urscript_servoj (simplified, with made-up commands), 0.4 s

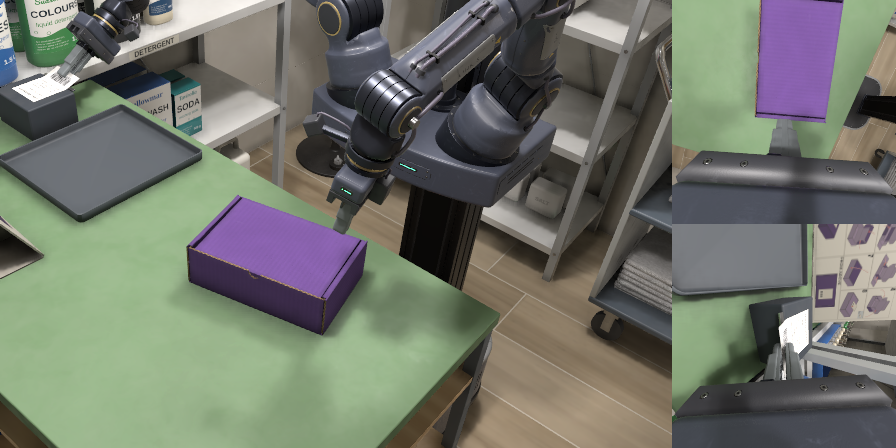R joints 98 53 64 84 -10 20 -159, 465 -633 88, 82 -2 -57, 57 -1 82, 5. L joints -9 36 -7 80 -5 63 -71, 549 170 182, 5 -20 -98, -97 -24 0, 0. Torso joints 583. Base. Camera 1268 660 881, -64 -45 -63, -62 78 8
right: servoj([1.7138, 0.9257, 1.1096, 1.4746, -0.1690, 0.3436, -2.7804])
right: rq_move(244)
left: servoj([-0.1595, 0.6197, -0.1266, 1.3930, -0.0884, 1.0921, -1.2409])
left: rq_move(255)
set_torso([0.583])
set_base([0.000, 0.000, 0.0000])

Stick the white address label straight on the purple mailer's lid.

right: servoj([1.7621, 0.8148, 1.1667, 1.4991, -0.1692, 0.4098, -2.6936])
right: rq_move(255)
left: servoj([-0.1595, 0.6166, -0.1266, 1.3952, -0.0883, 1.0924, -1.2414])
left: rq_move(254)
set_base([0.000, 0.000, 0.0006])
